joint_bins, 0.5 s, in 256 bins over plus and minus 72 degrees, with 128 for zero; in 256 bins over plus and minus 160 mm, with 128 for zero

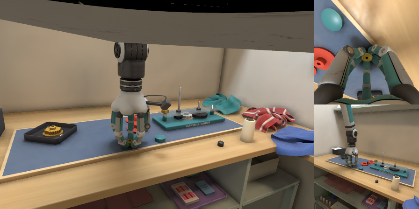R joints -25 55 105 -1 19 -83, 501 208 29, 0 0 -100, -33 94 0, 22, tips 0 -18 148, 18 -6 148, 11 16 148, -12 17 148, -19 -6 148. Torso joints 861. Camera -28 181 289, 96 -8 -27, -7 -100 5

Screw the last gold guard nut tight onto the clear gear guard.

130 120 131 128 133 122 8 128 134 122 119 131 119 122 119 119 134 120 120 137 130 119 128
